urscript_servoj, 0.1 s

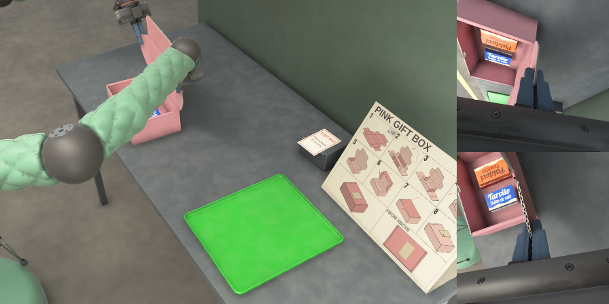R joints 115 39 -113 89 -50 60 -45, 874 -120 198, 6 50 -87, 99 -11 0, 2. L joints 98 48 -88 90 114 -75 -41, 870 217 198, 7 -49 -87, 99 14 0, 2. Torso joints 504. Base. Camera 438 -1348 1077, 33 67 -66, 90 -45 -1
servoj([2.0100, 0.6774, -1.9771, 1.5607, -0.8782, 1.0526, -0.7779]) # right
rq_move(250) # right
servoj([1.7132, 0.8441, -1.5286, 1.5711, 1.9913, -1.3089, -0.7152]) # left
rq_move(250) # left
set_torso([0.504])
set_base([0.000, 0.000, 0.0000])

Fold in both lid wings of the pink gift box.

servoj([2.1136, 0.6782, -2.0967, 1.6806, -0.9783, 0.8772, -0.4008]) # right
rq_move(255) # right
servoj([1.7616, 0.8835, -1.5901, 1.6925, 1.8673, -1.1830, -0.3460]) # left
rq_move(255) # left
set_torso([0.502])
set_base([0.000, 0.000, -0.0003])
